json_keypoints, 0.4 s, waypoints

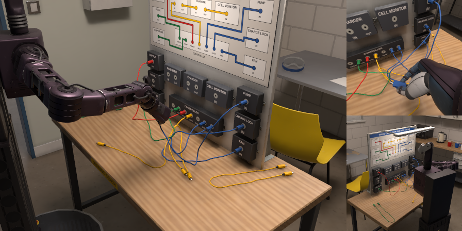R 480 -271 997, 3 69 -72, 86 -39 -34, 2, tips 12 30 104, 13 51 105, 6 38 53, -9 36 47, -18 35 43. Base. Camera 105 -1334 1568, 34 83 -45, 93 -38 0
{"arm": {"points": [477.1, -354.1, 1083.2, 470.8, -266.8, 1000.3, 489.6, -275.3, 992.8], "thumb": [12.0, 30.0, 104.2], "index": [13.4, 51.5, 105.1], "middle": [5.8, 37.7, 52.9], "ring": [-8.9, 36.3, 47.0], "little": [-18.5, 35.4, 42.7]}, "base": [0.0, 0.0, 0.000]}

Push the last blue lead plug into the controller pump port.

{"arm": {"points": [466.8, -343.9, 1079.3, 498.3, -259.2, 999.8, 509.6, -273.5, 991.5], "thumb": [13.2, 39.9, 100.1], "index": [15.0, 41.6, 101.8], "middle": [5.8, 37.2, 53.1], "ring": [-8.6, 36.0, 47.2], "little": [-18.1, 35.0, 43.5]}}
